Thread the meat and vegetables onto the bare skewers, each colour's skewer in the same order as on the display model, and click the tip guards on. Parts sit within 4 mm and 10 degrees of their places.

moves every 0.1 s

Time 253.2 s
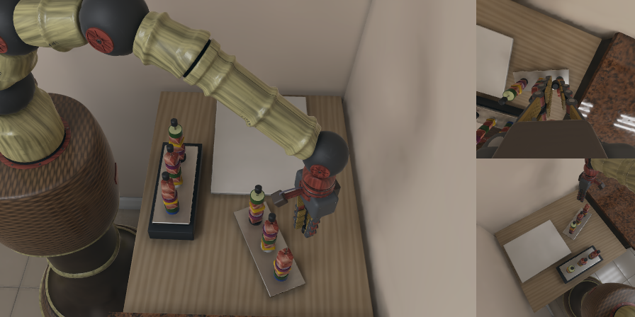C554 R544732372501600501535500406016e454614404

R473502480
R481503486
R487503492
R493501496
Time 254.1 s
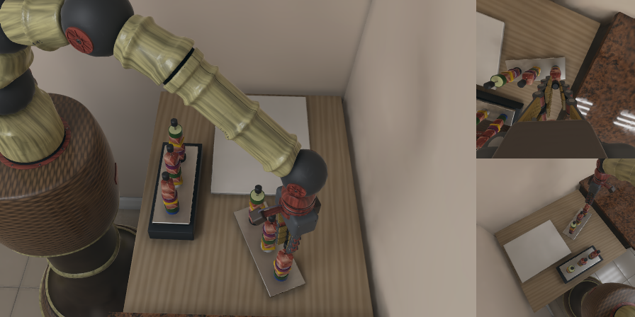C554 R535734365500600500535500406016e450611401

R499503501
R499506501
R498508501
R498507501
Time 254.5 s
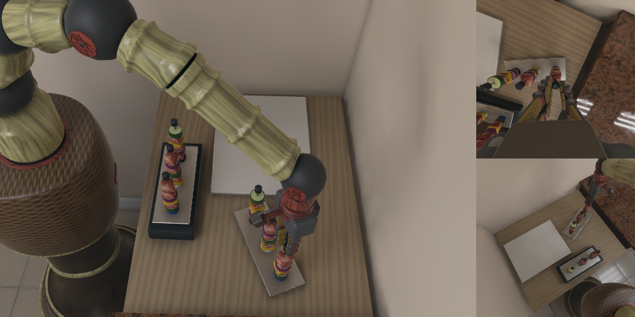C554 R535737365500600500535500406016e451613400

R499507501
R499507501
R498510501
R498513501
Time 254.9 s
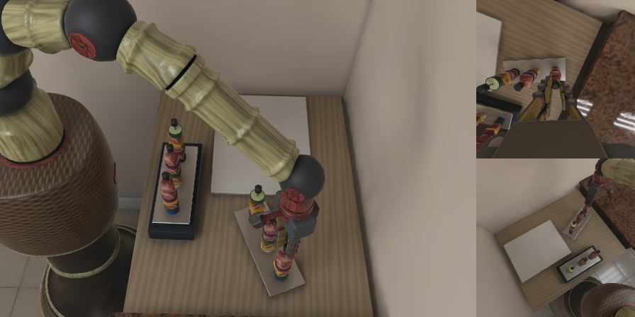C554 R535738365501600500535500406016e452614400

hold
R498513501
hold
hold
R498507501
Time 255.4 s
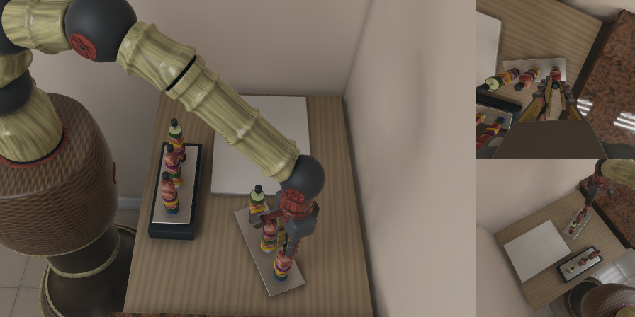C554 R535738365500600500535500406016e453615400

R498503501
R498499501
R498495501
hold
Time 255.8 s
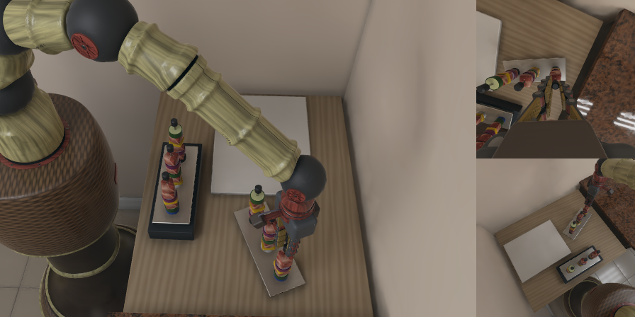C554 R535738365500600500535500406016e452614400

hold
R498495501500500500513
hold
hold
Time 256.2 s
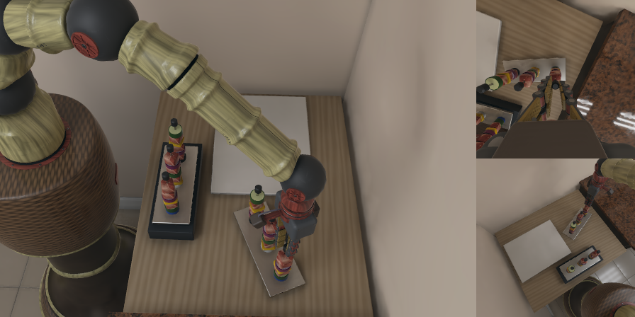C554 R535738365500600500535500406016e451613400

hold
hold
R498497501
hold
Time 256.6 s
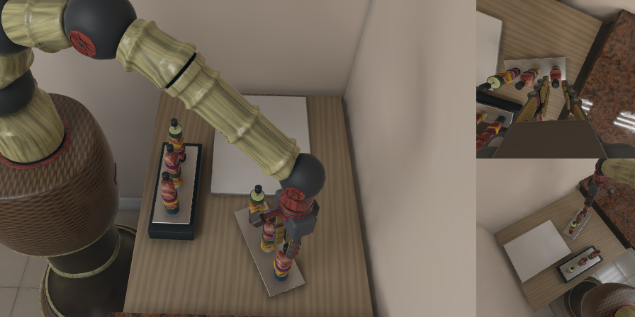C554 R535737365500600500535500406029e451613400

hold
hold
hold
hold
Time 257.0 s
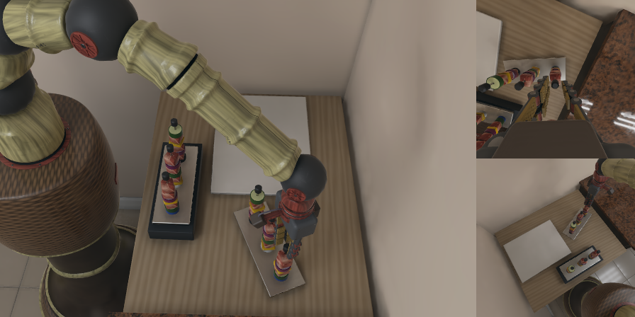C554 R535737365500600500535500406029e451613400

R498488501
R498476501
R493465503
R486462506
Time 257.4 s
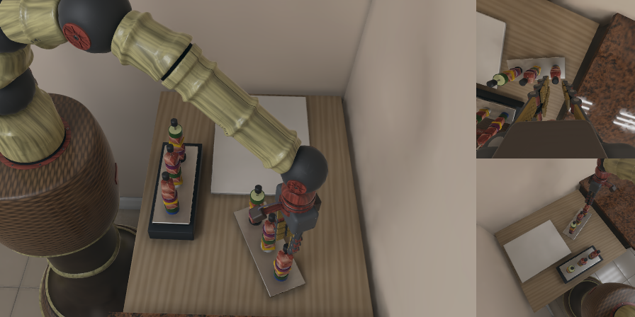C554 R534730365500600500535500406029e448609401

R478468510
R471478512
R471488512
R476491510
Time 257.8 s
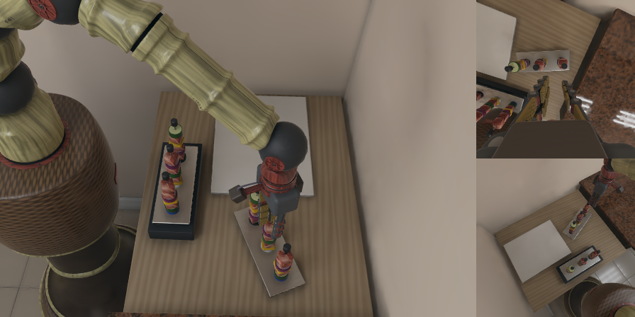C554 R524720369501600500535500406029e438599406

R482495508
R488496505
R493497503
hold
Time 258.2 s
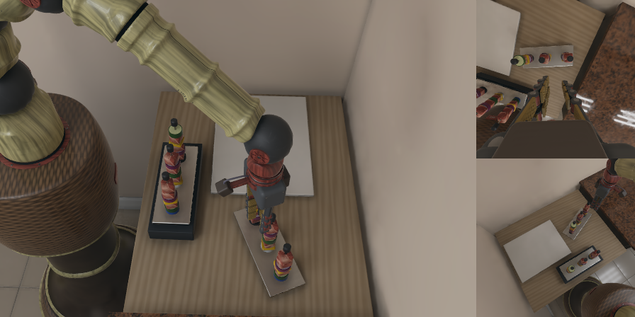C554 R519719371500600500535500406029e434596407

Re501505501
hold
hold
hold
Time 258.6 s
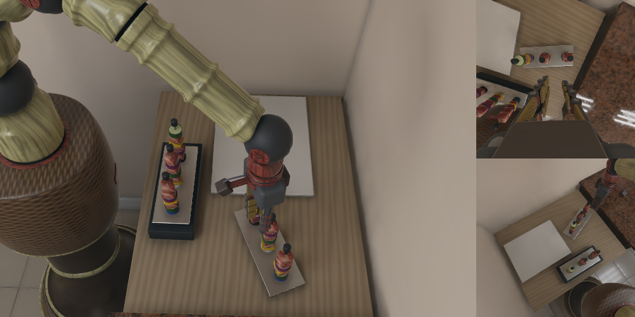C554 R519719371500600500535500406029e434597407

hold
hold
hold
hold
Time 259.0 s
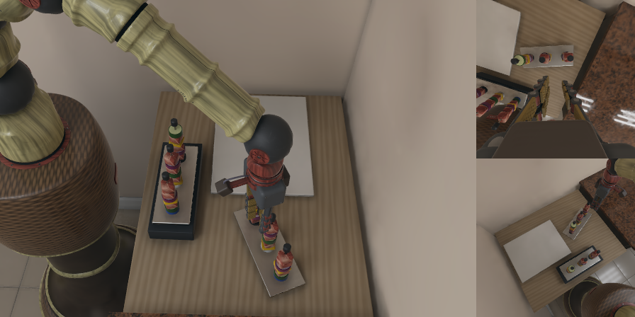C554 R519719371500600500535500406029e434597407

hold
hold
hold
hold
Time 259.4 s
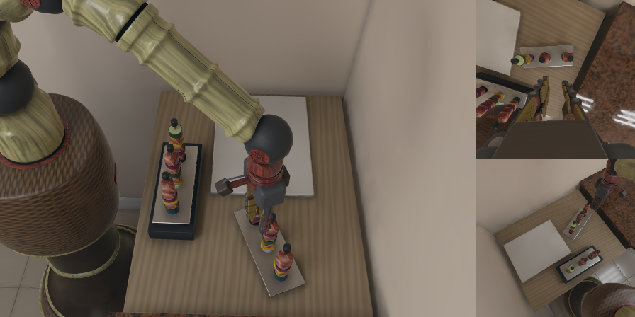C554 R519719371500600500535500406029e434597407

done
